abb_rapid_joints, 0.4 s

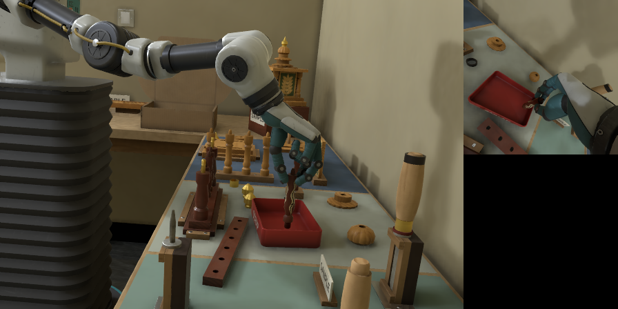R joints 63 27 36 31 -66 -30, 660 -479 905, 0 0 -100, 99 11 0, 10, tips 13 34 124, 24 60 125, 6 59 125, -10 43 56, -22 42 51. Torso joints 336. Base. Camera 568 -1233 1117, -2 97 -23, 100 4 7
MoveAbsJ [62.7,26.5,36.1,30.9,-65.9,-30.1], vmax, fine, tool0;
g_MoveTo 10.2;
Set_thumb [13.4,34.3,123.7];
Set_index [23.5,59.6,124.8];
Set_middle [6.2,59.3,124.8];
Set_ring [-10.0,43.3,55.6];
Set_little [-21.8,41.8,50.5];
Set_torso [335.9];
Set_base [0.0,0.0,0.0];

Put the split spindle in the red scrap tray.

MoveAbsJ [62.1,25.9,33.3,31.3,-62.6,-31.4], vmax, fine, tool0;
g_MoveTo 0.0;
Set_thumb [13.5,38.6,122.6];
Set_index [23.2,57.2,124.3];
Set_middle [6.2,56.9,123.8];
Set_ring [-10.0,42.8,56.7];
Set_little [-21.8,41.8,51.5];
